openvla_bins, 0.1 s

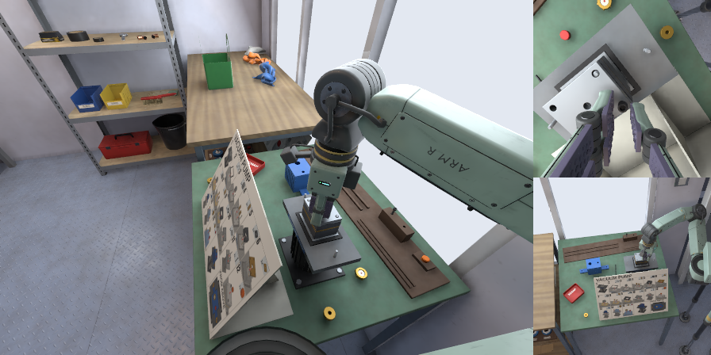R 105 73 446, 0 74 67, -40 61 -68, 16. Base. Head 0 42. Camera 585, 0 -74 -67

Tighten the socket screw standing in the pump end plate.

128 129 127 128 96 100 34 128 128 128 128 128
